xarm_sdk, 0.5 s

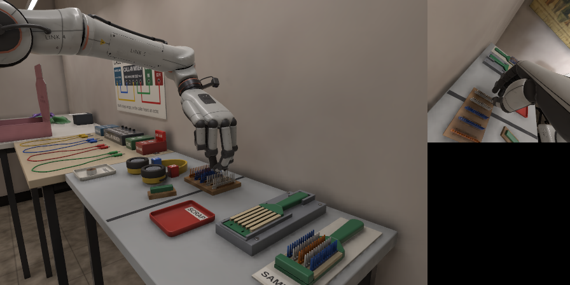R 694 -139 80, 0 1 -100, -26 -97 -1, 9, tips 21 52 177, 33 82 178, 9 82 178, -14 57 93, -30 56 84. Camera 157 -544 285, 77 60 -22, 61 -79 -2
arm.set_servo_cartesian([694.3, -139.3, 79.6, -179.6, -0.1, -14.8])
arm.set_gripper_position(55)
arm.move_thumb(21.0, 51.6, 177.0)
arm.move_index(33.2, 81.7, 178.1)
arm.move_middle(8.5, 81.7, 177.9)
arm.move_ring(-14.0, 57.2, 93.5)
arm.move_little(-30.3, 55.8, 84.4)

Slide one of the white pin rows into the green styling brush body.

arm.set_servo_cartesian([696.1, -144.7, 47.9, -179.7, -0.7, -14.8])
arm.move_thumb(20.9, 51.7, 177.0)
arm.move_index(33.2, 81.2, 178.0)
arm.move_middle(8.5, 81.2, 177.8)
arm.move_ring(-14.0, 57.3, 93.0)
arm.move_little(-29.4, 55.9, 84.0)
